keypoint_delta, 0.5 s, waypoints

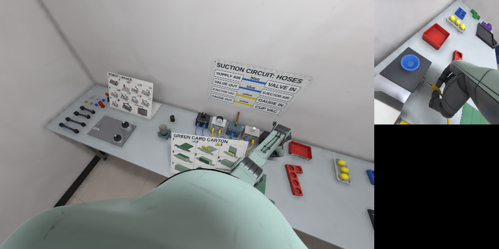R 538 857 388, -30 94 17, 87 35 -36, 2, tips 24 41 129, 25 69 129, 8 54 75, -13 52 66. Base. Head 20 55. Camera 904, 0 82 58, 100 0 0

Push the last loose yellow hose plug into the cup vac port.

R506496508500501492493498497t500507498i502489493m500500500r500500500 B500500500
